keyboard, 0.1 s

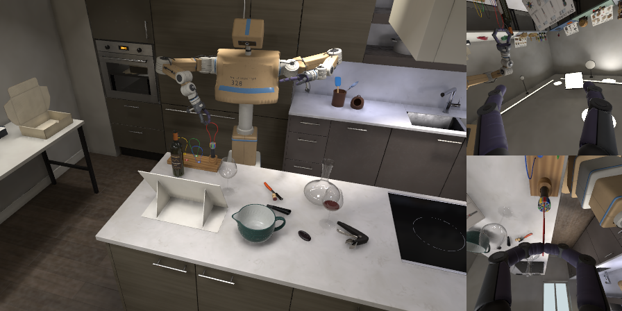R -129 885 1752, 50 86 -13, 27 -1 96, 0, tips 0 -7 130, 0 5 131. L 327 631 1780, -86 7 -51, 48 -20 -85, 126, tips 0 75 146, 0 -74 147. Base. Camera 1190, 1 53 85, 100 -2 0

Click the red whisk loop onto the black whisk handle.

R> f3
